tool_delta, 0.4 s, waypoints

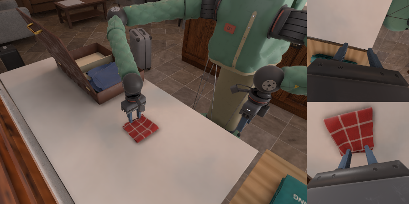R -83 672 627, -1 100 -1, -74 -1 -67, 40. L 363 547 482, -6 100 -5, 73 7 68, 59. Base. Camera 736, 1 67 74, 100 -1 0

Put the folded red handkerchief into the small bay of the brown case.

R521458486496500500512 L500500500 B500500500
